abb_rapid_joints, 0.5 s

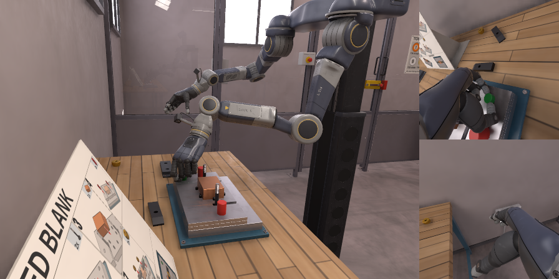R joints 89 64 -104 101 44 -34 75, 520 -331 987, 35 51 -79, 82 -57 -1, 96, tips 15 -12 123, 21 106 124, 4 106 125, -13 107 122, -28 104 102. L joints 5 26 -25 72 -22 -79 65, 570 202 864, 0 0 -100, -70 -71 0, 10, tips 17 -29 106, 18 -63 108, 6 -45 63, -10 -43 56, -22 -42 51. Torso joints 679. Base. Camera 692 967 1212, -24 -93 -27, -97 24 3
T_ROB_R: MoveAbsJ [89.2,63.7,-103.7,100.7,44.2,-33.6,74.9], vmax, fine, tool0;
T_ROB_R: g_MoveTo 96.0;
T_ROB_R: Set_thumb [15.0,-12.0,123.1];
T_ROB_R: Set_index [21.1,105.7,124.2];
T_ROB_R: Set_middle [4.0,106.2,125.3];
T_ROB_R: Set_ring [-12.5,106.7,121.6];
T_ROB_R: Set_little [-28.1,104.4,102.2];
T_ROB_L: MoveAbsJ [5.3,26.5,-24.7,71.6,-22.4,-79.1,65.3], vmax, fine, tool0;
T_ROB_L: g_MoveTo 9.8;
T_ROB_L: Set_thumb [16.9,-28.9,106.4];
T_ROB_L: Set_index [18.1,-62.6,108.2];
T_ROB_L: Set_middle [6.2,-44.8,63.2];
T_ROB_L: Set_ring [-9.8,-42.7,56.3];
T_ROB_L: Set_little [-21.9,-41.5,51.4];
Set_torso [678.7];
Set_base [0.0,0.0,0.0];

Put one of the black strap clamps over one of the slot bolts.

T_ROB_R: MoveAbsJ [89.3,63.7,-103.7,100.8,44.2,-33.6,74.9], vmax, fine, tool0;
T_ROB_R: Set_thumb [14.9,-11.9,123.1];
T_ROB_R: Set_ring [-12.6,106.7,121.6];
T_ROB_L: MoveAbsJ [5.3,26.6,-24.6,72.3,-22.3,-79.9,64.8], vmax, fine, tool0;
T_ROB_L: g_MoveTo 23.9;
T_ROB_L: Set_thumb [16.9,-21.3,106.3];
T_ROB_L: Set_index [16.1,-75.6,107.0];
T_ROB_L: Set_middle [6.2,-43.8,72.8];
T_ROB_L: Set_ring [-9.7,-40.7,64.2];
T_ROB_L: Set_little [-21.1,-39.5,58.6];
Set_base [0.1,0.0,0.0];
